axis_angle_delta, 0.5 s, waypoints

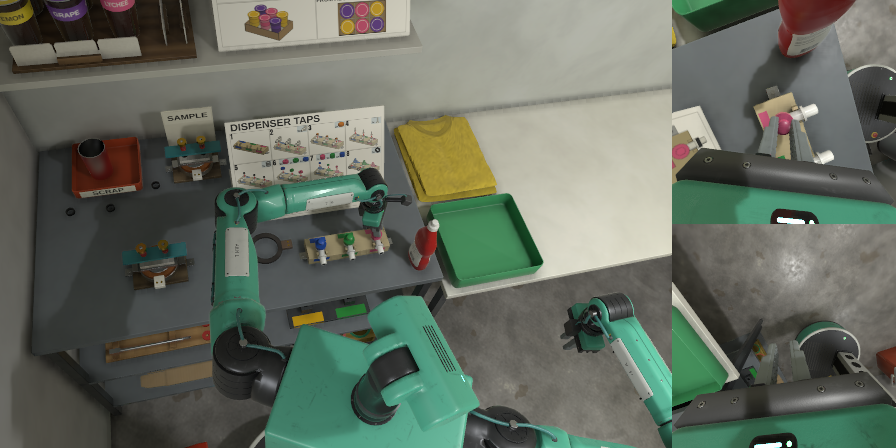R 451 -479 167, 0 1 -100, -95 -30 0, 17. L 661 66 89, 0 -25 -97, -100 0 0, 16. Base. Camera -205 86 1453, 53 6 -85, 28 -96 10

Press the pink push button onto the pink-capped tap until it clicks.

right position: 0.0 0.0 0.0; rotation: -0.90 -0.43 -0.03 0.1
left position: 0.0 0.1 -0.7; rotation: 0.56 -0.76 0.33 0.1; gripper: 0.7
base: 0.0 0.0 0.0
